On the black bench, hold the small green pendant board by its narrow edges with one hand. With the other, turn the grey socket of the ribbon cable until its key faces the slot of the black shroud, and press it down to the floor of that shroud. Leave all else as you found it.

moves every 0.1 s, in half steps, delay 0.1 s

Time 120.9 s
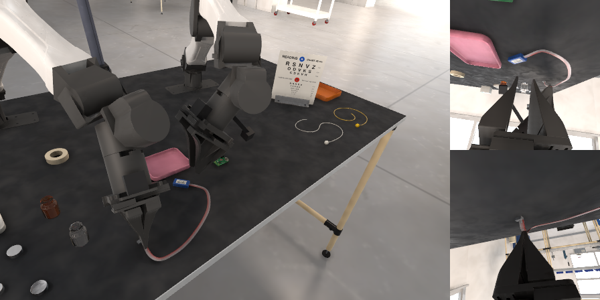C536 R477604321533579449582502557000 L490589356447571454554487417022

R527442579495470488500
R520450575495472488500
R503462569495472488500
R490472563496474491500
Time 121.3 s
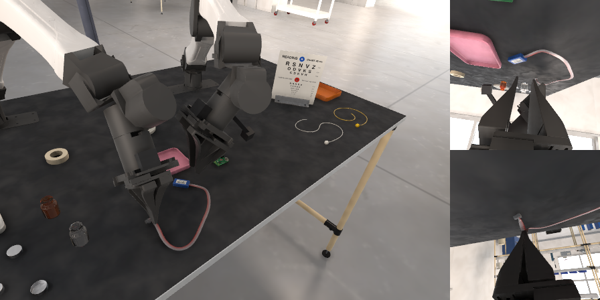C536 R479601332540578453575501566000 L490589356447571454554487417022

R481476555496476491500
R483474547497478489500
R489474539495480488500
R495476531
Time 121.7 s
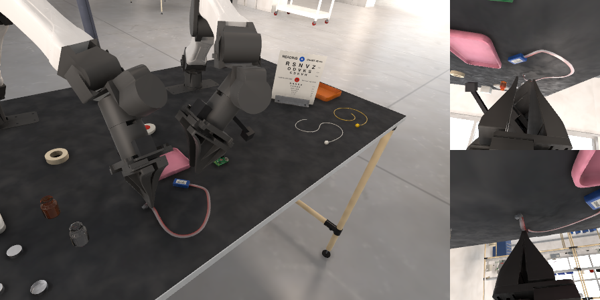C536 R473602339543579457570501572000 L490589356447571454554487417022

R502478523495490488500
R504480518
R507480513497496489500
hold
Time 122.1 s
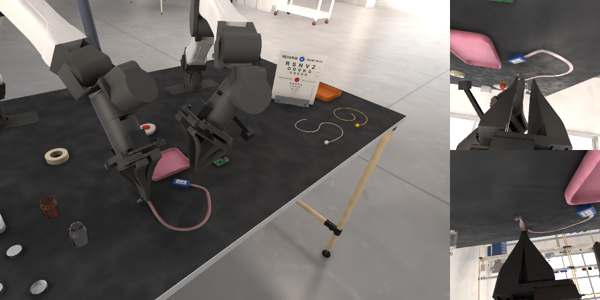C536 R472603342545578457568501574000 L490589356447571454554487417022

hold
hold
R510482503497504496500
R509490500499514502500
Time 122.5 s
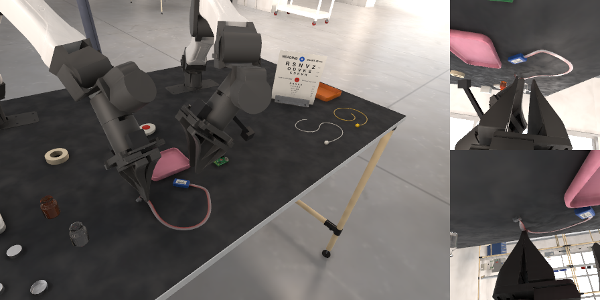C536 R472603342546578457568501574000 L490589356447571454554487417022

R512496499500524504500
R514500498499534506500
R517508497499540506500
R509522500500542509500
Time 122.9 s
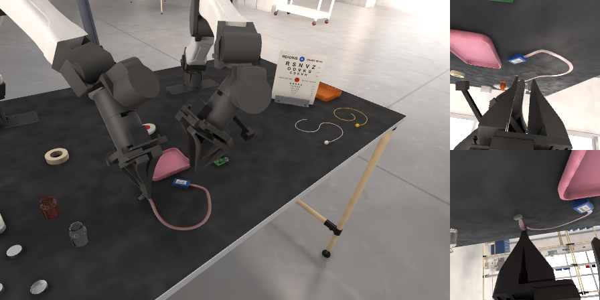C536 R474600341544577453573500568000 L490589356447571454554487417022

R497530501502538510500
R491526500502532510500
hold
hold
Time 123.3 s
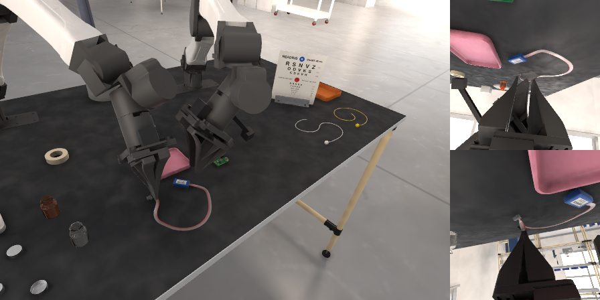C536 R475602341534578447583502556000 L490589356447571454554487417022

R496510500
hold
hold
hold
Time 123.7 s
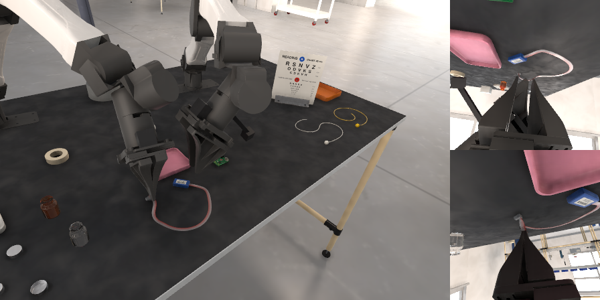C536 R475601341532578446584502554000 L490589356447571454554487417022

hold
R504512502500502504518
hold
hold
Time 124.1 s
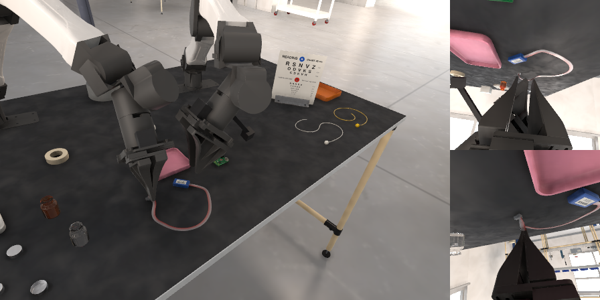C536 R475601341532578446584502553018 L490589356447571454554487417022

R501512503
hold
hold
R491496509501502503500
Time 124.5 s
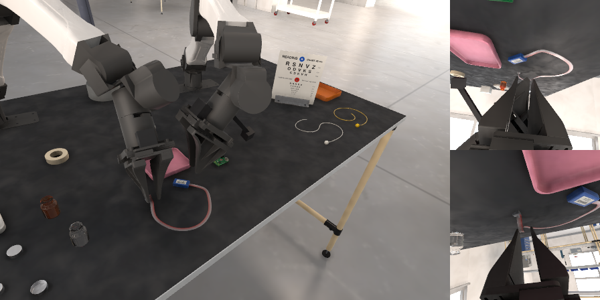C536 R475601341532578446584502553018 L490589356447571454554487417022

R483480516
R476462526501496503500
R471448535503490504521
R461436536504480505500
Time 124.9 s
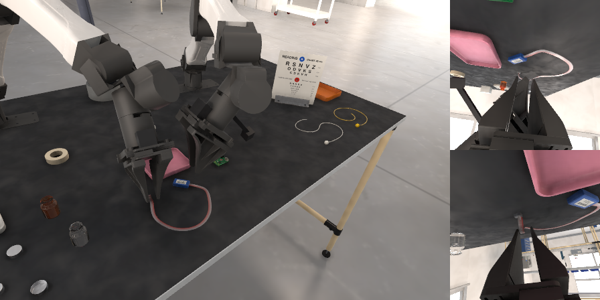C536 R473601342531579447584503554018 L490589356447571454554487417022

R457432532507472504500
R459438528506462501500
R458450530506454501500 L495470506495504502497
R454462533507448504500 L485470499493502505500
